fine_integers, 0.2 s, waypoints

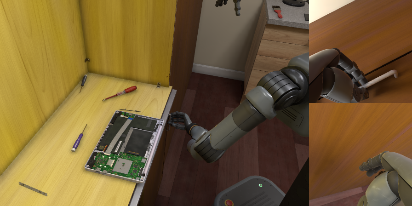R 534 31 1158, 0 0 -100, 100 0 0, 96, tips 17 -13 122, 29 106 124, 6 107 125, -18 107 121. L 548 262 573, 73 64 -24, -66 75 -1, 5, tips 17 -39 124, 25 -61 126, 6 -60 127, -14 -60 123. Camera -319 908 1582, 66 -41 -63, -50 -87 4
53371,3115,115814,-22195,-22213,9,9600,1682,-1268,12194,2905,10595,12350,560,10698,12462,-1797,10677,12109,54840,26194,57337,-6505,17231,5000,543,1666,-3867,12404,2472,-6087,12591,560,-6034,12657,-1369,-5989,12289

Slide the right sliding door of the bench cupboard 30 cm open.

53249,3257,115875,-22184,-22244,3,9600,1682,-1266,12195,2905,10593,12350,560,10697,12462,-1797,10676,12109,52513,28606,57213,-6566,17202,5061,0,1920,-5645,11703,2370,-4519,12050,560,-5287,12203,-1309,-5323,12000
